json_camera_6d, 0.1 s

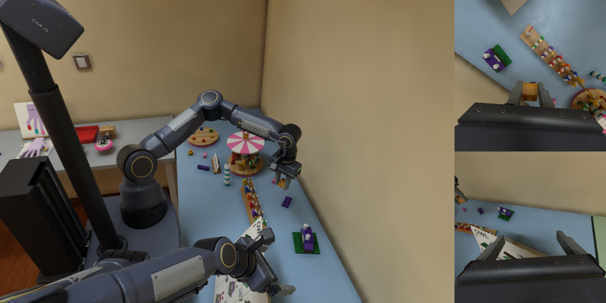R 118 285 692, 65 37 66, 42 55 -72, 110. L 211 126 1088, 1 79 61, -73 -41 55, 31. Base. Camera 987, -1 -79 -61
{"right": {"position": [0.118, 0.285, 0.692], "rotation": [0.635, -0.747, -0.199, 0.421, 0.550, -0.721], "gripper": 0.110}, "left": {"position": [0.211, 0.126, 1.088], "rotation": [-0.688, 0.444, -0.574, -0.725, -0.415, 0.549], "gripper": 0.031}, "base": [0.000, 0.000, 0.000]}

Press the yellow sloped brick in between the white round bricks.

{"right": {"position": [0.118, 0.285, 0.692], "rotation": [0.635, -0.747, -0.198, 0.422, 0.549, -0.721], "gripper": 0.110}, "left": {"position": [0.231, 0.146, 1.062], "rotation": [-0.809, 0.360, -0.465, -0.588, -0.490, 0.644], "gripper": 0.000}, "base": [0.000, 0.000, 0.000]}
